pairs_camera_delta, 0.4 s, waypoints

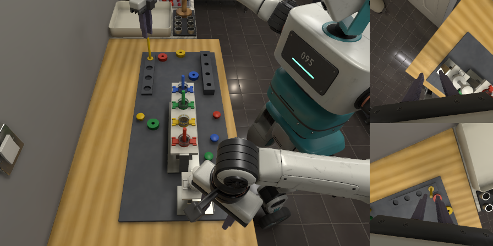R -171 -411 1090, -2 61 79, 48 -69 54, 28. L 75 218 569, -2 61 79, -76 -52 39, 50. Base. Camera 777, 2 -61 -79

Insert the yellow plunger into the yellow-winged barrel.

R: position x=+0 y=+24 z=+27 rotation rx=+0.0 ry=-0.1 rz=+0.0 | L: position x=+0 y=+0 z=+0
